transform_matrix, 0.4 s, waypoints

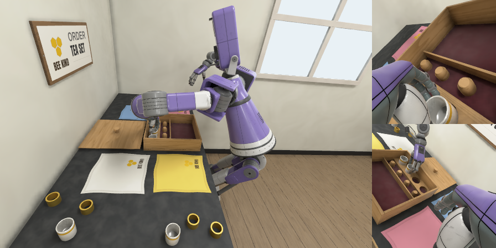R 365 -260 283, 0 0 -100, 53 85 0, 96, tips 15 -12 123, 21 106 124, 4 106 125, -13 107 122. L 444 188 61, 0 0 -100, -14 99 0, 46, tips 15 -13 124, 24 -74 125, 6 -75 125, -10 -43 56. Base. Camera -116 945 648, 36 -79 -49, -88 -46 10
right matrix: -0.848 0.530 -0.001 0.365 0.530 0.848 0.001 -0.260 0.001 0.000 -1.000 0.283; gripper: 0.096; thumb: 0.015 -0.012 0.123; index: 0.021 0.106 0.124; middle: 0.004 0.106 0.125; ring: -0.013 0.107 0.122
left matrix: -0.990 -0.142 0.004 0.444 -0.142 0.990 0.003 0.188 -0.005 0.003 -1.000 0.061; gripper: 0.046; thumb: 0.015 -0.013 0.124; index: 0.024 -0.074 0.125; middle: 0.006 -0.075 0.125; ring: -0.010 -0.043 0.056
base: 0.000 0.000 0.000

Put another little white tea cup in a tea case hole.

right matrix: -0.848 0.530 -0.001 0.365 0.530 0.848 0.001 -0.260 0.002 0.000 -1.000 0.283
left matrix: -0.990 -0.143 0.004 0.444 -0.143 0.990 0.002 0.188 -0.004 0.002 -1.000 0.061; gripper: 0.059; thumb: 0.015 -0.010 0.124; index: 0.024 -0.083 0.125; middle: 0.006 -0.083 0.125; ring: -0.010 -0.042 0.061
